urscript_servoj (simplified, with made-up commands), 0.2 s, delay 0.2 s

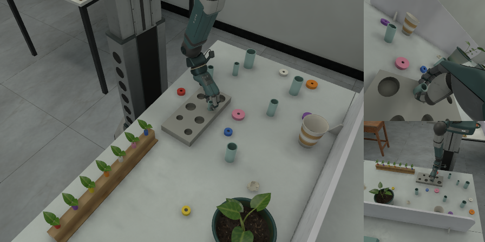R joints 13 93 108 -59 5, 417 -61 63, 3 5 -100, 96 -29 2, 22, tips 15 28 125, 24 64 126, 7 66 125. Torso joints 936. Base. Camera 918 -742 938, -45 46 -76, 72 70 0
servoj([0.2194, 1.6291, 1.8828, -1.0334, 0.0935])
rq_move(196)
set_thumb([0.015, 0.028, 0.125])
set_index([0.024, 0.064, 0.126])
set_middle([0.007, 0.066, 0.125])
set_torso([0.936])
set_base([0.000, 0.000, 0.0000])

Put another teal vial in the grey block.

servoj([0.2216, 1.6150, 1.8969, -1.0340, 0.0920])
rq_move(182)
set_thumb([0.015, 0.025, 0.125])
set_index([0.024, 0.068, 0.125])
set_middle([0.007, 0.068, 0.125])
